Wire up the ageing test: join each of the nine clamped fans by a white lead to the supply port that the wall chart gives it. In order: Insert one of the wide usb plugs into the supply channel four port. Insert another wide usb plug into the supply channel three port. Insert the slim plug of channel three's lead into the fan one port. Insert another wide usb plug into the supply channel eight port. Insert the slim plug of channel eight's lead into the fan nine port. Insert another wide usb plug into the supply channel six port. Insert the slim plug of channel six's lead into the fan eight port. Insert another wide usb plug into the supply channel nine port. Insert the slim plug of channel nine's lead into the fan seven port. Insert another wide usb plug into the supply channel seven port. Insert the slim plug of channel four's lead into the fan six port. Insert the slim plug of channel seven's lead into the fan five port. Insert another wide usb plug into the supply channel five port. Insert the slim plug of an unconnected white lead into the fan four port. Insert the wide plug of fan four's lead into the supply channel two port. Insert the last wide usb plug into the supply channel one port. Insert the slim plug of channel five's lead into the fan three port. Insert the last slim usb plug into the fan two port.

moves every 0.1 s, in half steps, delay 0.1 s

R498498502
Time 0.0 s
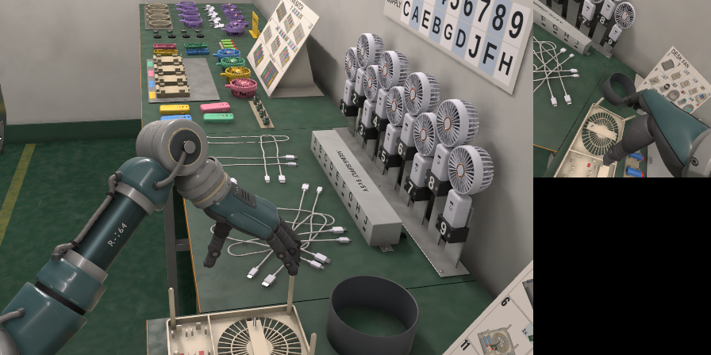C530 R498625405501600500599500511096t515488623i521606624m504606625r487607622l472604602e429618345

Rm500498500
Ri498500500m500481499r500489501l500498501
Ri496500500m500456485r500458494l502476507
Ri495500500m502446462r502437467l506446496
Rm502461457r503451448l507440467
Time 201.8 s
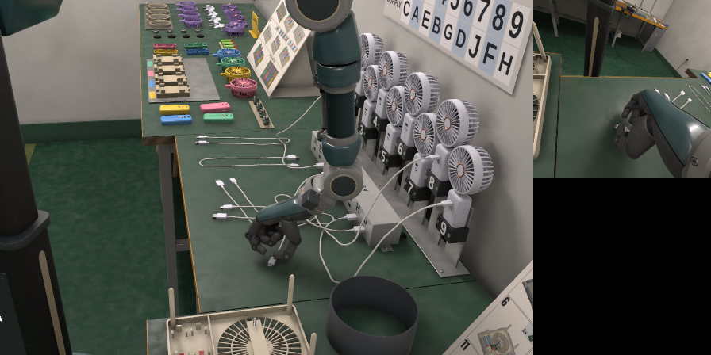C530 R508663454490597478409500542006t517532607i518562608m506544574r490540566l478539559e519538453

R518498530500486500500
R507498515
hold
hold
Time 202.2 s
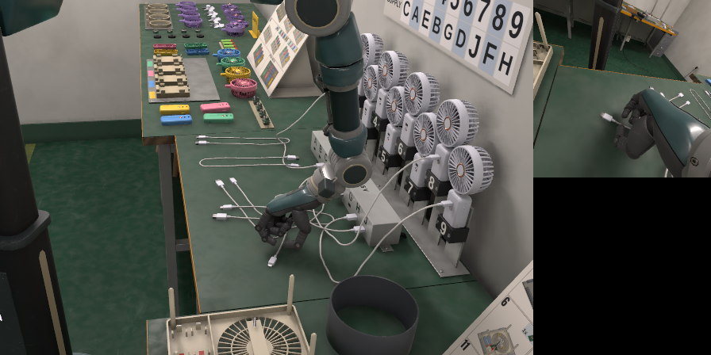C530 R512663460492597477406499533006t517532607i518562608m506544574r490540566l478539559e519540455

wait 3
R496498498
hold
hold
R498500500
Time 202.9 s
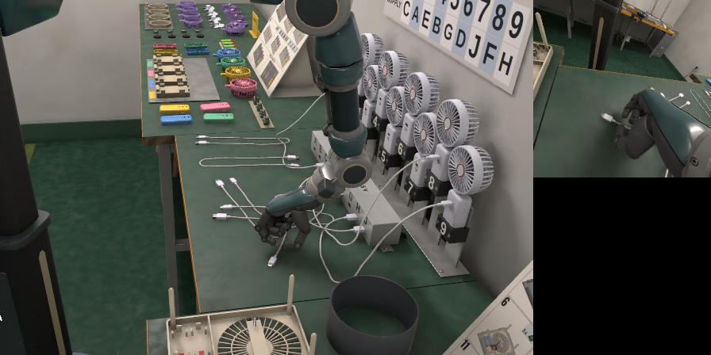C530 R512663460492597477406499533006t517532607i518562608m506544574r490540566l478539559e519540455

hold
R498500498
R497500494
R495502492
R493502491
R493502491
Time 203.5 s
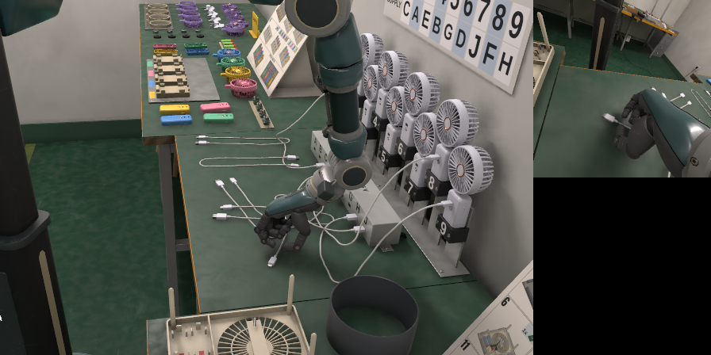C530 R512664459492597477406499533006t517532607i518562608m506544574r490540566l478539559e519540455

R495502492
R495502492
R495502492
R494504496
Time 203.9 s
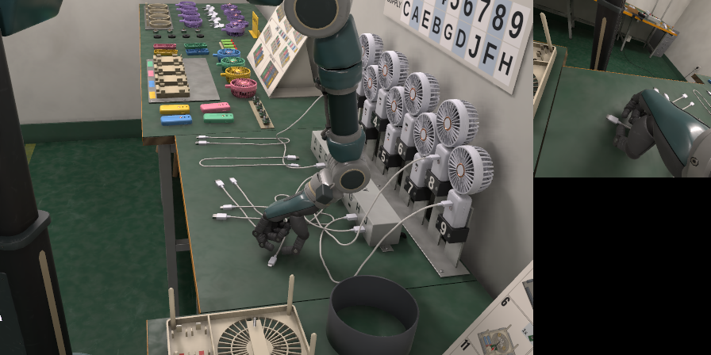C530 R511664457492597477406499533006t517532607i518562608m506544574r490540566l478539559e519541454

R494506499498500498500e499508508
R494508503e499510510
R496508506500500500500e497512508
R496508504e497514508
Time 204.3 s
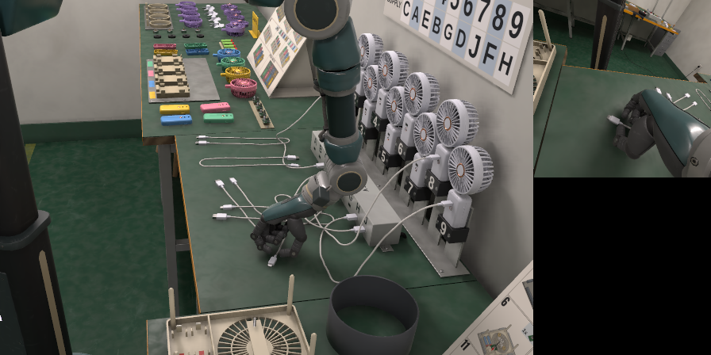C530 R510666457492597477406500533006t517532607i518562608m506544574r490540566l478539559e519542455

R494506503
R494506503
R496506502
R496506502
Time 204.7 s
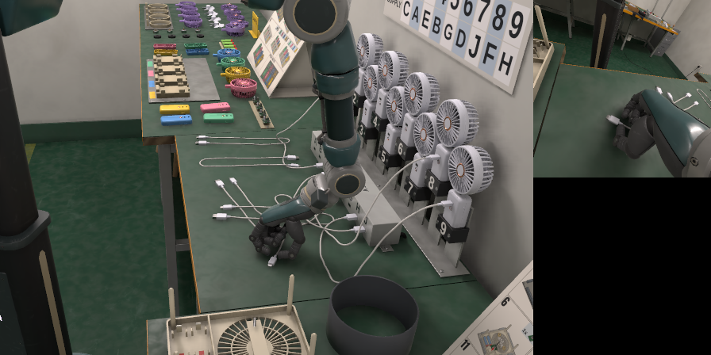C530 R509667458492597477406500533006t517532607i518562608m506544574r490540566l478539559e518543456

R496506504
R498498500
Rt500499500
hold
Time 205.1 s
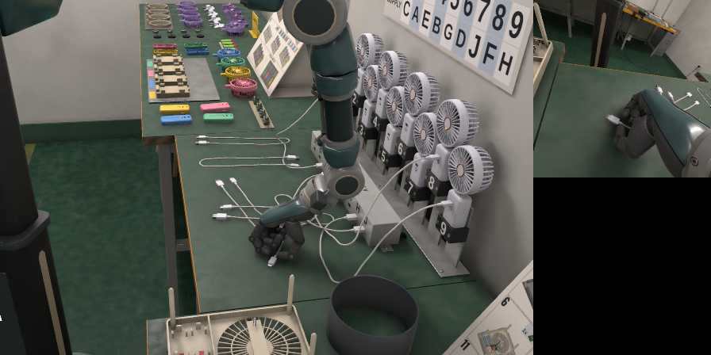C530 R509668458492597477406500533006t517532606i518562608m506544574r490540566l478539559e518544457

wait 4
R498502500
R498504500
R496504500
hold
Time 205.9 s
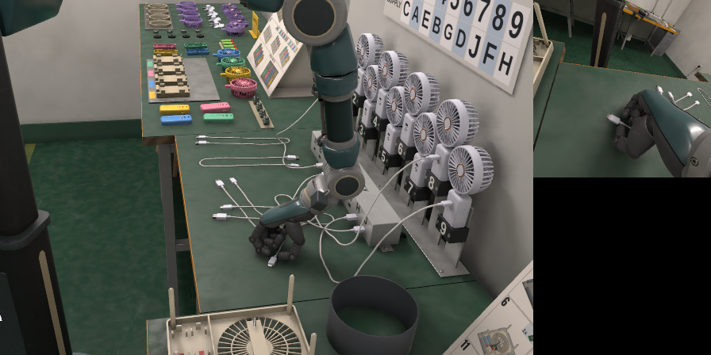C530 R509668458492597477406500533006t518532606i518562608m506544574r490540566l478539559e518544457

Rt500500501
Ri500501501
Rt500502501i500498501
Rt500505501i501496501
Ri501495500
Ri501495500
Ri500495500
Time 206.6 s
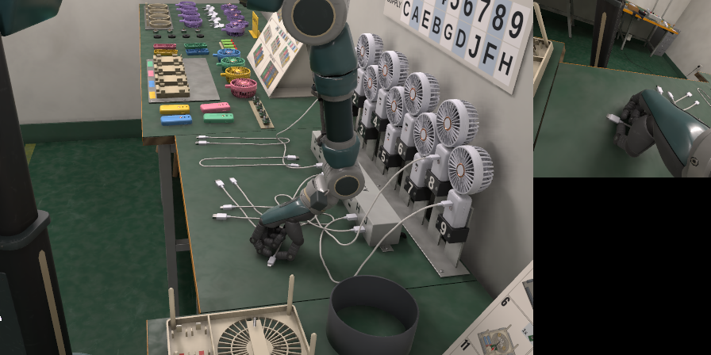C530 R509668458492597477406500533000t518536606i519558608m506544574r490540566l478539559e518544457

Ri500495500
Rt499502500i500495500
Rt501507496i502492495m500500499r500500498l501500499
Rt501512493i502488492m500500497r500500497l501500497
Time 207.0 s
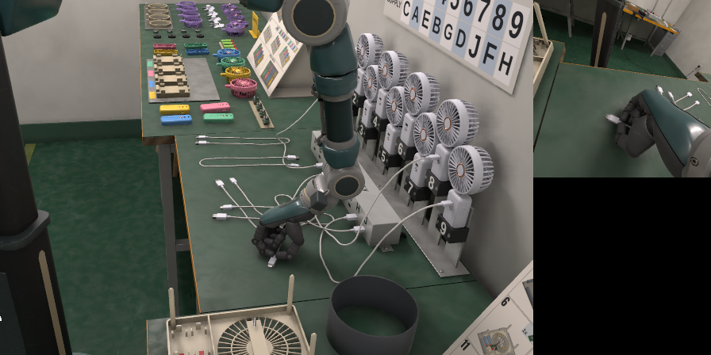C530 R509668458492597477406500533000t518537606i519553608m506543574r490540566l478539559e518544457

Rt501511494i502490493
Rm500500497r500500497l500500497
R496494502t501512494i501489494m500500497r500500497
R496486502i502489493m500500497l500501498
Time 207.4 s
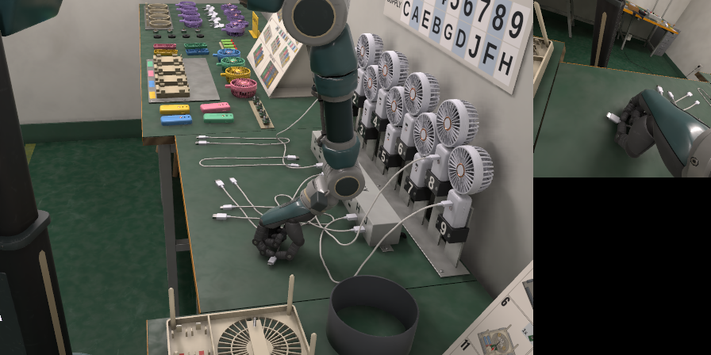C530 R509668458492597477406500533000t518538605i519552607m506544570r491540562l479539556e518545457

R498480500t502513493i503487492m500500497r499501498
R498476500m500500497r499501498l500501498
R496474500t501511494i502489493m500500497r500501497l500501498
R498474500m500500497l500501498
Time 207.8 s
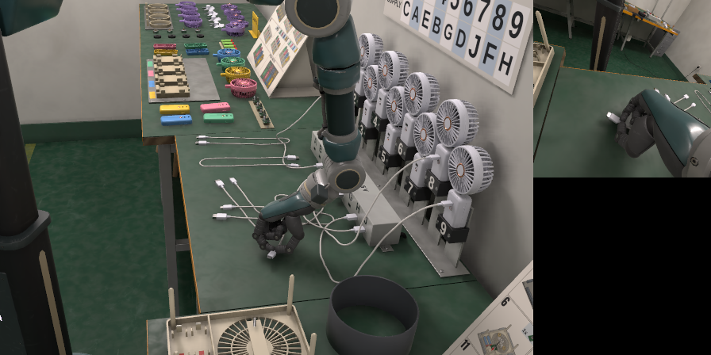C530 R509664458492597477406500533000t518538606i519552608m507544566r490541560l478541554e519541456

R498484500r500501498l500501498
Rm500501498r500501498
hold
hold
hold
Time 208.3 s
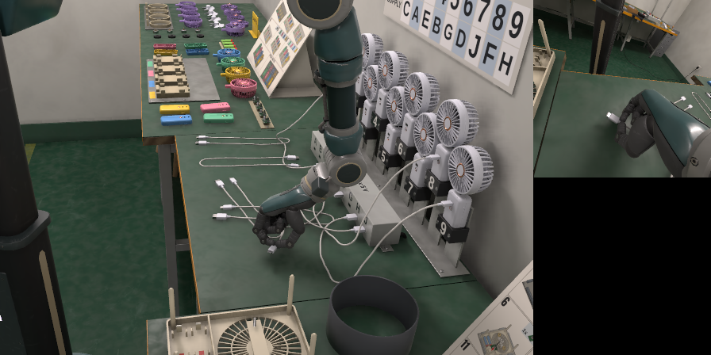C530 R509662458492597477406500533000t517538606i519552608m507545563r490542556l478542551e519537454

hold
Rr499501499
hold
hold
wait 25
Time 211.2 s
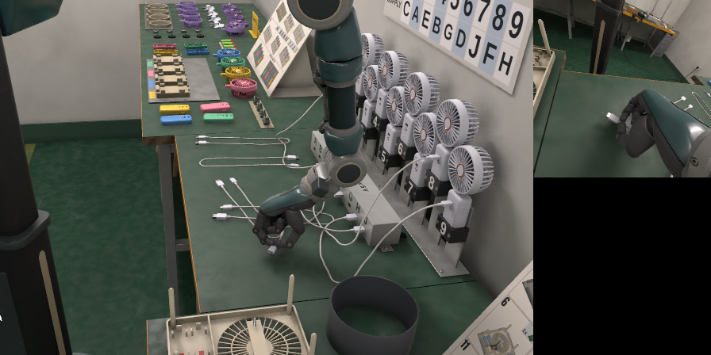C530 R509662458492597477406500533000t517538606i519552608m507545563r490543556l478542551e519538455

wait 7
R498488500
R500476502498496500500
R515466513494472499500
R532464525488446501500
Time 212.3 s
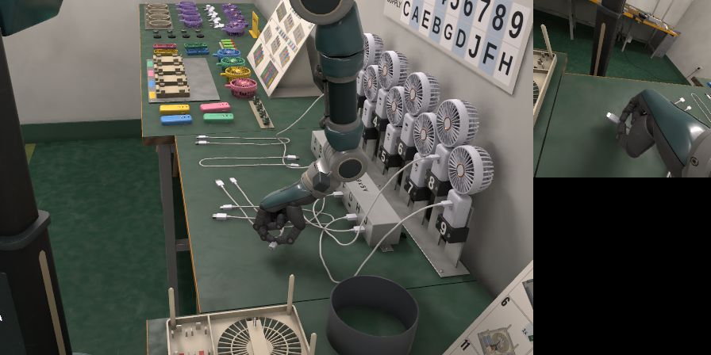C530 R510659458493597476405500530000t517538606i519552608m507545563r490543556l478542551e519535454

R541468532482430498500t502513493i503488492
R545474532480426494500t502515491i503486490
R546476530481424492500t503517489i504484488
R546478530483424491500t503520487i504482486
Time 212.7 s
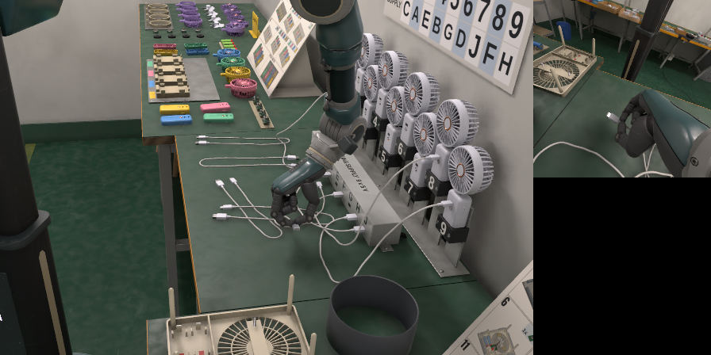C530 R518653463507594466401502486000t517538606i519552608m507545563r490543556l478542551e520535457

R544478528485422489500t504522485i505480484
R544478528485422485500t504524483i506478482
R546478528487424483500
R552476528491424483500
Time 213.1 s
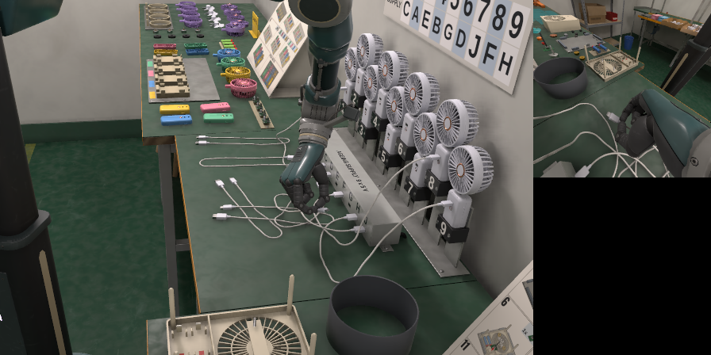C530 R531647471538587469429506430000t517539606i519552608m507545563r490543556l478542551e520538462

R560472529493424483500i506478481
R568470530495424484500
R576466532499432486500
R579464535501442490500
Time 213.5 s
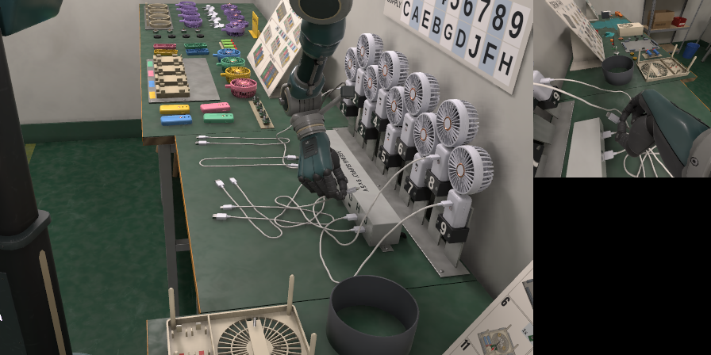C530 R546641479559580493477509403000t517539606i519552609m507545563r490543556l478542551e520537462

R581464535502454494500
R577468535502462500500
R572478530501468510500t503523484i505479482
R560490525498472520500t504523484
